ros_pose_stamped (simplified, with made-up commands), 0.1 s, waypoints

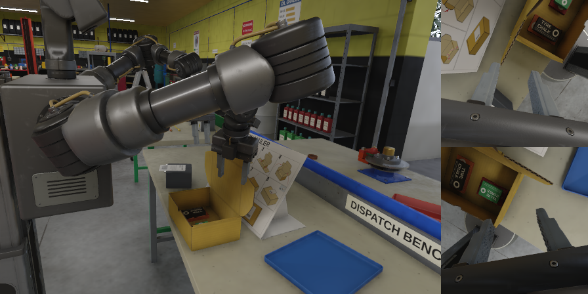R 439 -167 1040, 10 21 -97, 63 -77 -10, 58. L 489 168 1050, 1 -25 -97, -97 -24 5, 40. Base. Camera 78 -797 1327, 44 86 -28, 90 -44 5
right_pose: {position: {x: 0.4393, y: -0.1666, z: 1.0395}, orientation: {x: -0.938, y: -0.327, z: -0.085, w: 0.084}}
right_gripper: {position: 0.0576}
left_pose: {position: {x: 0.4890, y: 0.1679, z: 1.0498}, orientation: {x: 0.783, y: -0.610, z: 0.081, w: 0.096}}
left_gripper: {position: 0.0398}
base: {forward: 0.0000, left: 0.0000, turn_left: 0.000}

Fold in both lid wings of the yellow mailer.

right_pose: {position: {x: 0.4854, y: -0.1724, z: 1.0491}, orientation: {x: -0.772, y: -0.621, z: -0.088, w: 0.097}}
left_pose: {position: {x: 0.5064, y: 0.1549, z: 1.0511}, orientation: {x: 0.698, y: -0.704, z: 0.084, w: 0.097}}
base: {forward: -0.0003, left: 0.0000, turn_left: 0.000}
